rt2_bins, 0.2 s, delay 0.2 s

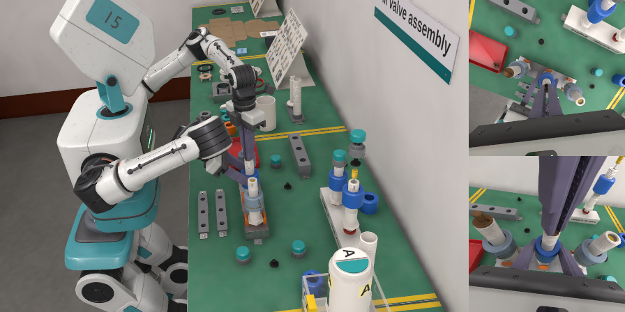R 439 5 126, 74 -2 -67, -2 -100 0, 56. L 432 5 221, 0 0 -100, 54 -84 0, 8. Base. Camera 394 -1103 994, 0 82 -57, 99 -5 -8

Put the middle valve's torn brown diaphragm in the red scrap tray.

0 128 128 128 128 128 128 164 128 128 133 128 128 128 247 128 128 128
